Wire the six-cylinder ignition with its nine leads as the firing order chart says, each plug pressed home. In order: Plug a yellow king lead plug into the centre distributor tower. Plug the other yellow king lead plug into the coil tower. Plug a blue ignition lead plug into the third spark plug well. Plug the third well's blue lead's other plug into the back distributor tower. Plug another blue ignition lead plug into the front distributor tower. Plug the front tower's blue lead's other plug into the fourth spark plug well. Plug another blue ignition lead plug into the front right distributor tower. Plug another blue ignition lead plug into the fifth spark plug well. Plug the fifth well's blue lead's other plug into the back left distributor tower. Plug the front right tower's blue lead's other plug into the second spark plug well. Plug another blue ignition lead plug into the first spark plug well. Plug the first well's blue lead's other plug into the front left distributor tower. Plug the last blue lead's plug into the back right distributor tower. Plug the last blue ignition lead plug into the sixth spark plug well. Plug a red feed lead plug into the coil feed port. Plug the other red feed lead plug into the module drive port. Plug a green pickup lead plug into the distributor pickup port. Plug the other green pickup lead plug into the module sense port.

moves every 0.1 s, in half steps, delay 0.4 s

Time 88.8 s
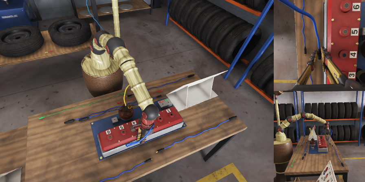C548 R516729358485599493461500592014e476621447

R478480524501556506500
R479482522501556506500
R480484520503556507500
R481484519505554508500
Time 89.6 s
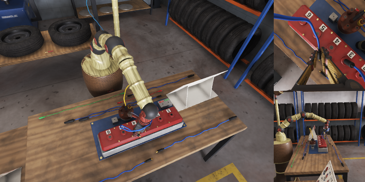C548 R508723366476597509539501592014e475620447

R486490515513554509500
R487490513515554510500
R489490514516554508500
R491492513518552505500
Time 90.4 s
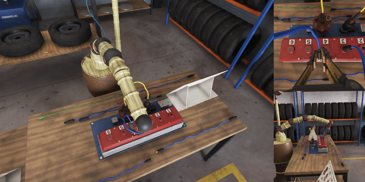C548 R504719371482589541592501538014e472633437

R493494510522554495500
R493492510522554493500
R492490509523554491500
R490490508521554490500
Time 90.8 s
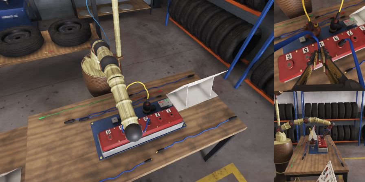C548 R503718373498582557600501502014e467641431

R488490507520556487500
R488488507519556486500
R484486506518558483500
R482484510518558480500
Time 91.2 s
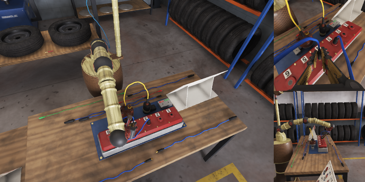C548 R502718376523572565594501467014e459640429

R477484516516558479500
R471484519514556478500
R460482529512554477500
R451480539512552477500
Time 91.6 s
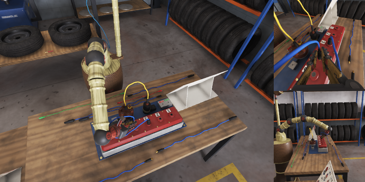C548 R502717379551560561576501435014e448632430

R439478558510546478500
R433484573506538480500
R442498574504532483500
R454514563503526488500
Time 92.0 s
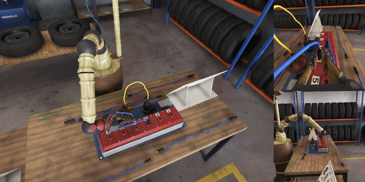C548 R499715386578545544549500413014e438620437

R470526538501522491500
R481526519
R481514504
hold
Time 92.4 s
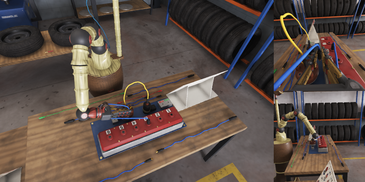C548 R493714402590531531532501405014e429610446

R477496499
hold
hold
hold
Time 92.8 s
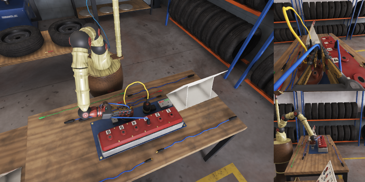C548 R493719406592528528529501404014e428612445

hold
R473500497
R471504498
R468506498
R467506495
R469506496
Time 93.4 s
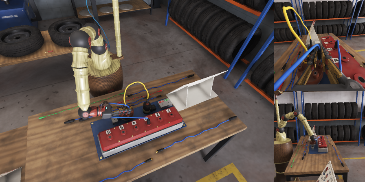C548 R494719406592529528529501404014e428612446

R472508496
R472508496
R472514496
R472518496
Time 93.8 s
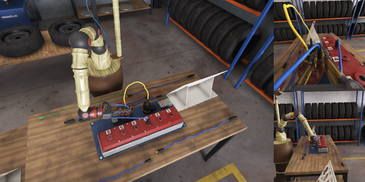C548 R493721406591529529530501405014e428613445

R472522496
R498498499499500502500
hold
hold
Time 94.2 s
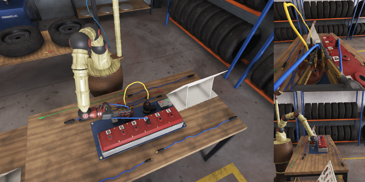C548 R493721406591528530531500405014e428614444

R483498504
hold
hold
hold
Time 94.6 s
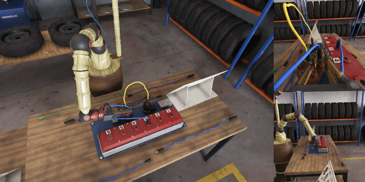C548 R494721405590529534535500406014e429615443

R486496500
R486494500
R484492499
R481494497
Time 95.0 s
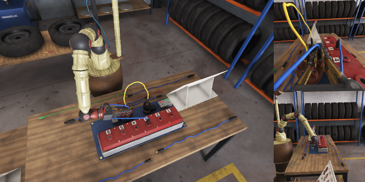C548 R494721406590528532534500406014e429615443

R478496497
R475498498
R472496499500508500500
R472496499
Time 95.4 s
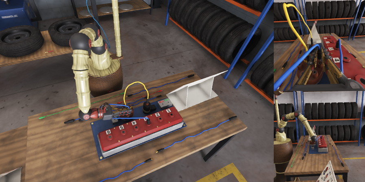C548 R494721406590528532534500406014e429614444

R473500497
R474504495
R476508496
R476508496
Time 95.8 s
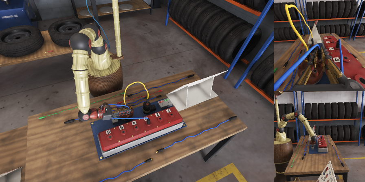C548 R493721406590528534535500406014e428615443

R478512497
R478516497
R478520497
R498498499500500500500
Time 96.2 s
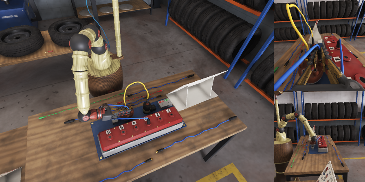C548 R492721406589528535536501407014e428616443

hold
hold
R486498503
hold
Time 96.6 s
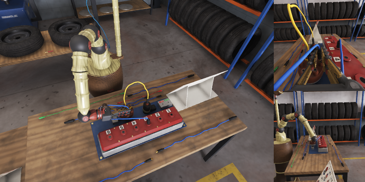C548 R492721406590526536537500407014e428617441

hold
hold
R488498500
R488494500
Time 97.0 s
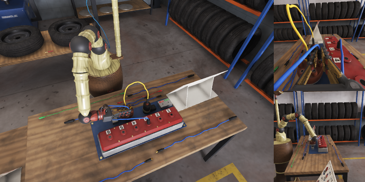C548 R493721406589526538539500408014e429617441

R487492498
R482494498
R478496497
R476498496
R477500495
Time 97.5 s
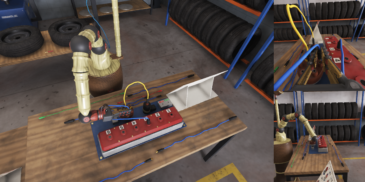C548 R493721406589527537539500408014e429617442

R479504496
R481508497
R482510498
R482510498
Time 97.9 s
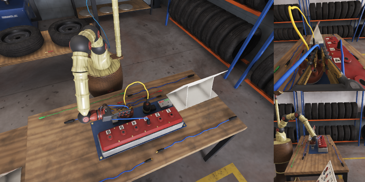C548 R492720406588527539540500408014e429617442

R482514498
R482520498
R482524498
R498498499500500500500
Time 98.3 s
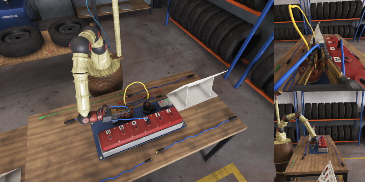C548 R492721406588526540541500409014e429618441

hold
hold
hold
hold
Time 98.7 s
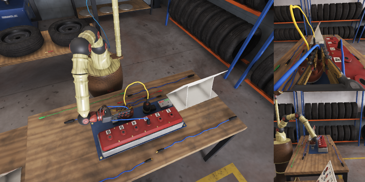C548 R491722405588525540542499409014e429620439

hold
R490498501
hold
R490494501
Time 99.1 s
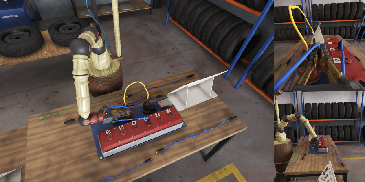C548 R492721405587525542543500410014e430620440

R490492501499504502500
R488492500498504503500
R485496497498504506500
R483496496498506506500
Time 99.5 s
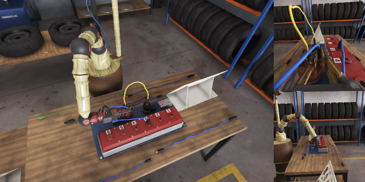C548 R492721405587525542543500410014e430619440

R485498497499506504500
R487504498
R487508498
R487510498
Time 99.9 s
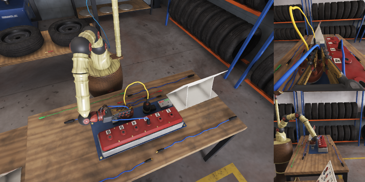C548 R492721405587527542543501410014e430618440

R487510498
R487512498499506502500
R487514501
R487516501
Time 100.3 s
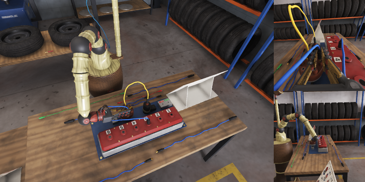C548 R492721405586528542544502410014e430618440

R487516501
R487518501
R487520501
R487524501
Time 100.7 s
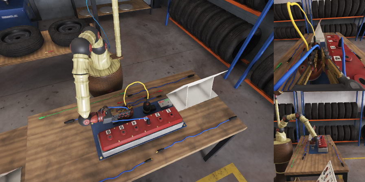C548 R491723405586529543544501410014e430619440

R487524501
R497496501500500500500
hold
hold
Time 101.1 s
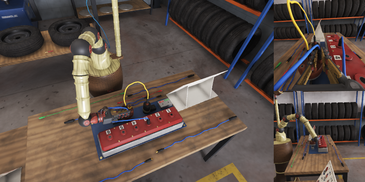C548 R491725405586528543544501410014e430621439

hold
hold
hold
hold
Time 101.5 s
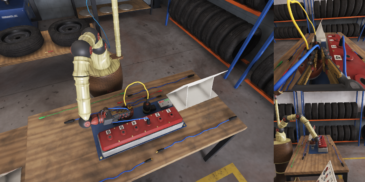C548 R491725405584528546547502412014e431622438

R494492501
hold
hold
hold
R497494501
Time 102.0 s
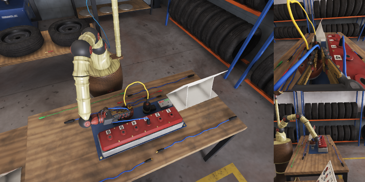C548 R491725405584529545547502412014e430621438

R497498501499506497510
R497498501499506497508
hold
hold
hold
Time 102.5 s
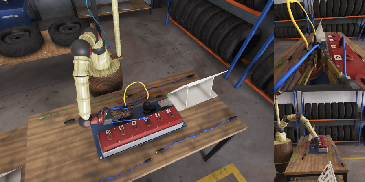C548 R492725405584529545547502412014e430621439

hold
hold
hold
R491496499498500499500
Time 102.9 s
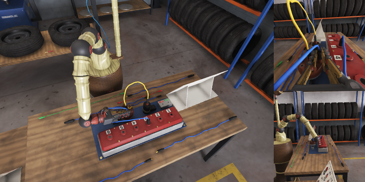C548 R492725405584529545547501412018e430621438

R491492499498492503500
R492490497497488505500
R494488498494486506500
R494486498494484506500
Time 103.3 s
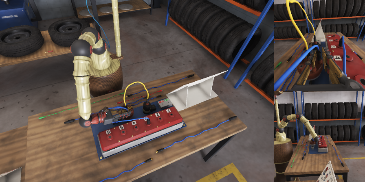C548 R492725405585528544546501411022e430621438

R496486499494482506500
R498488499494482506500
R500486500494482506500
R498486499494482506500
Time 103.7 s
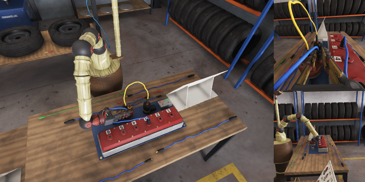C548 R491723404580532551554501416022e432621438

R499486502494482506500
R500486500492482505500
R500486500492482505500
R500486500494482506500
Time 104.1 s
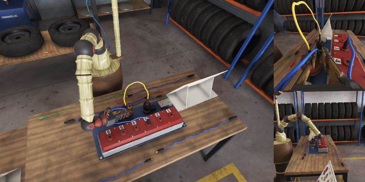C548 R491721403571538560564501423022e435621438

R500486500494478506500
R500486500491474506500
R502488501488472507500
R503492502488472507500
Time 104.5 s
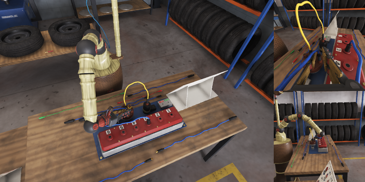C548 R491719403561543566574500432022e439620437

R503494502490470505500
R502496501488470504500
R501496503491476503500
hold
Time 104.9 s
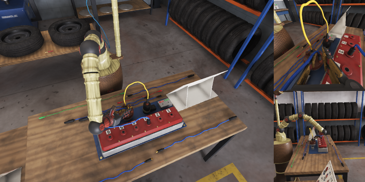C548 R491717402547550573584500446022e444620437

hold
hold
hold
hold
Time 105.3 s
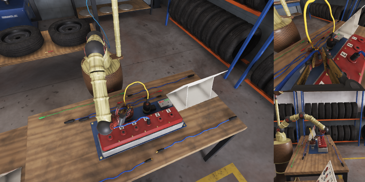C548 R492716402530557576593499464022e449621438

hold
R499498502
hold
hold
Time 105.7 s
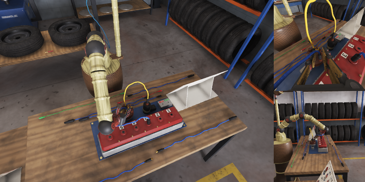C548 R492716403529557577594499465022e450621438

hold
R502496489497496501500
R505494477497492501500
R512488467
R518482469503498499500
R526466481509508497500
R533456500515518495500
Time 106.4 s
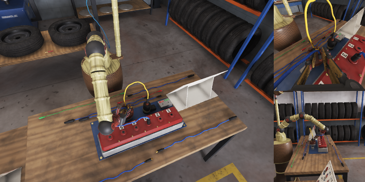C548 R492716402529558577594499465022e450622437

R538448511517524492500
R538446511517526492500
R537448510515526491500
R536450507515524491500
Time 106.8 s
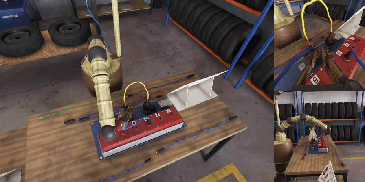C548 R495713395528556578594500466022e452627434

R536448507515524491500
R534446506514522490500
R532444506512522489500
R532444506512520489500
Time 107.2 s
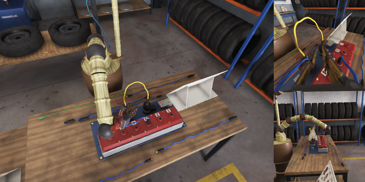C548 R503703397544545578587500451022e450624435

R532444506512520489500
R533446505512520489500
R533446505511518490500
R532446506509518489500
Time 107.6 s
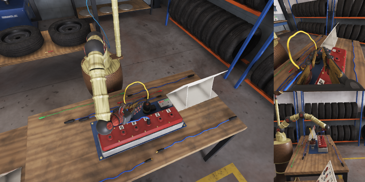C548 R511693397559534573578500438022e449619438

R529448507508516488500
R523456505507514490500
R518466502506512494500
R512474500505508496500
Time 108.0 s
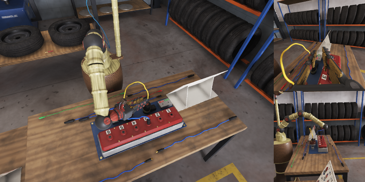C548 R518682398571524567569500427022e448613442

R505486503
hold
hold
hold
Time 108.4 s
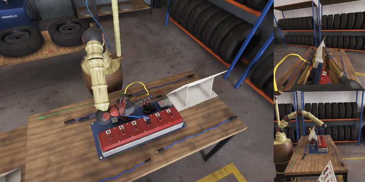C548 R523673398578516560561500421022e447608446

hold
hold
hold
R498496503
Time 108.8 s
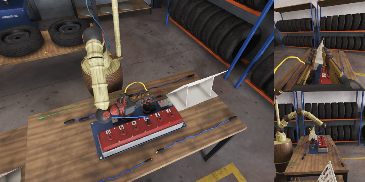C548 R524672398579515559560500420022e447607446

hold
hold
R499496502
hold
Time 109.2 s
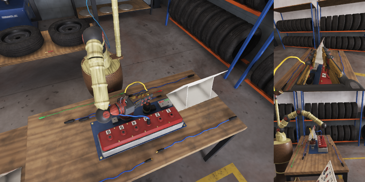C548 R524672398579515559560500420022e447607446

hold
R508474510
R517450521497498501500
R526426541495490504500
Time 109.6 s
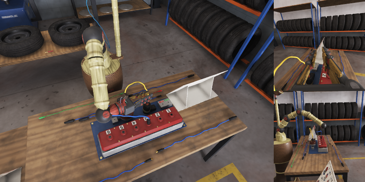C548 R524672398579515559560500420022e447607446

R532424561492482509500
R532440583485468516500
R527468598480454520500
R517500602474446521500
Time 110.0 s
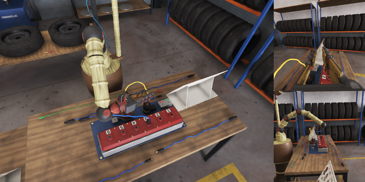C548 R525667400579515559560500420022e448604449

R509524596470444521500
R502538592467442517500
R497544589467442514504
R494548582467440510500
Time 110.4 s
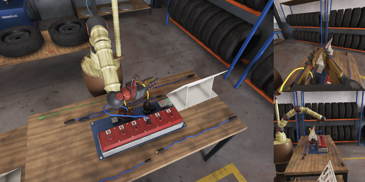C548 R532656415563529572575499434022e454596458

R494550575467440507500
R492556567466440504500
R491560558467440500500
R489564550469440496500
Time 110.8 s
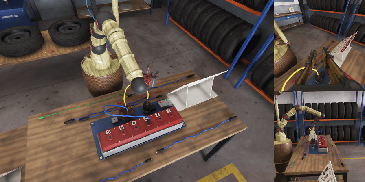C548 R533663434527552581595499469022e464594466

R488568547469440492500
R489572543469440489500
R488574537471442486500
R489582531471442481500
